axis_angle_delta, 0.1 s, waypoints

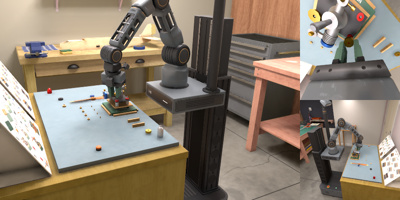R 430 95 119, -12 -12 -98, -70 72 -1, 22. Base. Camera 852 1285 550, -42 -84 -34, -90 44 2

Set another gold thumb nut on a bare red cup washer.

position: 0.0 0.0 -1.1; gripper: 0.0
base: 0.0 0.0 0.0
